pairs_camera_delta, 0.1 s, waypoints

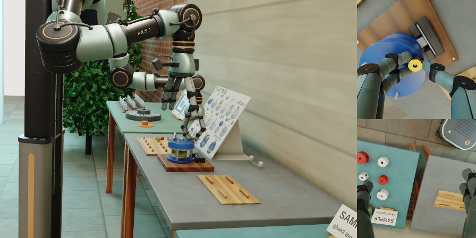R 5 -26 1119, -4 98 18, -47 -18 87, 126, tips 0 -75 146, 12 74 147, -12 74 147. L 61 77 1831, -7 98 17, 92 13 -37, 14, tips 0 16 146, 12 -15 147, -12 -14 147. Base. Camera 519, 7 -98 -18

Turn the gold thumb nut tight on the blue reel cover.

R: position x=+0 y=+0 z=+1 thumb thumb_x=+0 thumb_y=+0 thumb_z=+0 index index_x=+0 index_y=+0 index_z=+0 middle middle_x=+0 middle_y=+0 middle_z=+0 | L: position x=-1 y=+0 z=+0 rotation rx=-3.0 ry=+48.3 rz=+8.4 grip=-14 thumb thumb_x=+0 thumb_y=-8 thumb_z=-3 index index_x=+0 index_y=+6 index_z=-2 middle middle_x=+0 middle_y=+6 middle_z=-3 | base forward=+0 left=+0 turn_left=+0.0
